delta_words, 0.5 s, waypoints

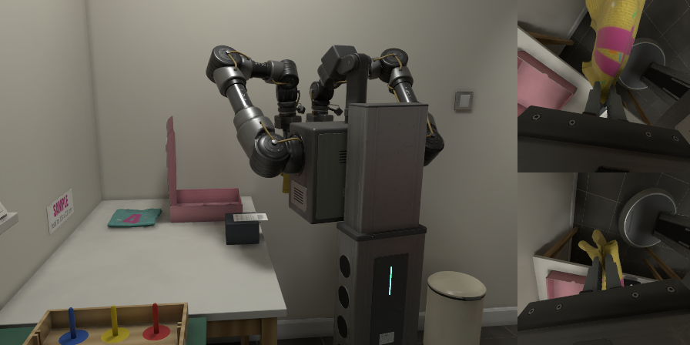R 230 251 1689, -6 100 -3, 56 0 -83, 8. L 113 250 1612, 6 100 5, 55 0 -83, 12. Base. Camera 534, 0 21 98, 100 0 0

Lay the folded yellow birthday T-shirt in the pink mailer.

R left 2 down 2 away 4 tipaway 0 close 2 L left 2 down 2 away 3 tipaway 0 close 4 B599500500
